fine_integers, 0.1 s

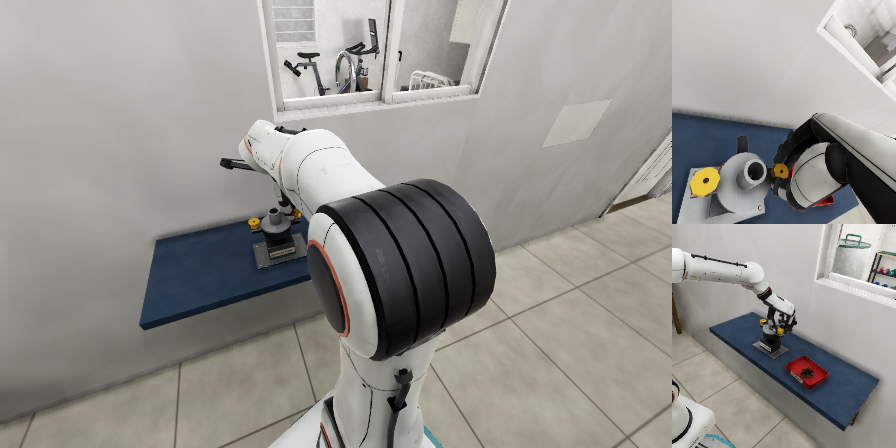R 573 -193 147, 1 -1 -100, 61 -79 1, 21, tips 21 45 176, 34 86 178, 8 89 178, -14 60 80, -31 60 72. Base. Camera 8 103 613, 60 -48 -64, -63 -78 0
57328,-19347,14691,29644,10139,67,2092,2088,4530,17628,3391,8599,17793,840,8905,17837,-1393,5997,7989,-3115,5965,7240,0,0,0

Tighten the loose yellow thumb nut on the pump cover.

57347,-19414,14721,30335,7733,-3,614,2446,8139,16229,3017,6765,17131,772,6819,16942,-1494,6164,7897,-3065,5963,7226,1,12,1
